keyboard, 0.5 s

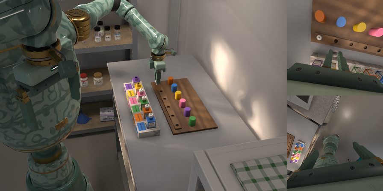R -187 379 476, 0 100 0, -54 0 -84, 110. L 70 783 1216, 0 100 0, 21 0 -98, 18. Base. Camera 879, 0 59 81, 100 0 0

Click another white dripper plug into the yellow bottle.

L> a83 r20 s22 x18
